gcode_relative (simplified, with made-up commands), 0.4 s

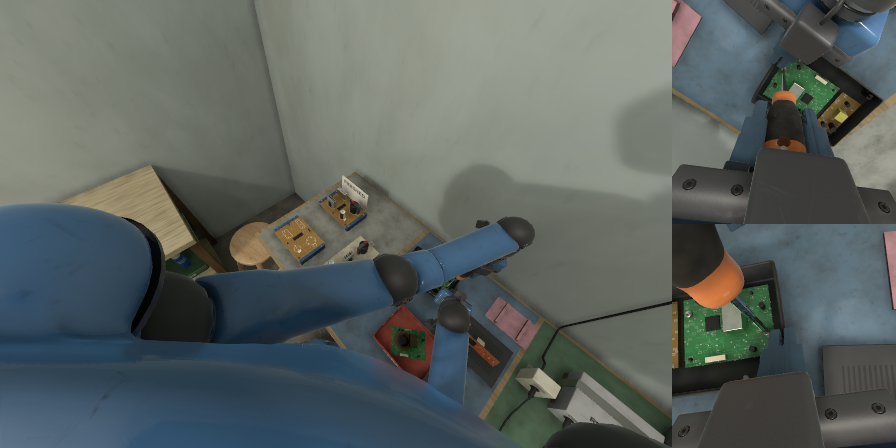R 445 -290 845, 62 -27 -73, -40 -92 0, 2. L 480 -281 963, 0 1 -100, 1 100 1, 33. Base. Camera 97 22 1622, 54 17 -83, 30 -95 0

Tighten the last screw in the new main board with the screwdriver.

T1 G91 G1 X0.0 Y0.0 Z0.0 A0.0 B0.0 C0.0 S0.0
T2 G91 G1 X-0.9 Y1.9 Z8.2 A-0.2 B-0.3 C21.4 S23.0
